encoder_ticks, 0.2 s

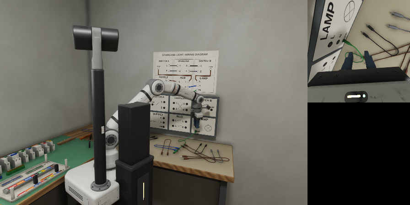R joints 112 42 67 11 60 14, -162 -663 164, 9 -22 -97, -75 62 -21, 32. Torso joints 480. Base. Camera -730 605 556, 61 -78 -16, -79 -62 2
3317,2531,2813,2171,2736,2210,32,480,0,0,2048

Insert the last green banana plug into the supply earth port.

3313,2516,2831,2131,2780,2457,32,480,0,0,2048
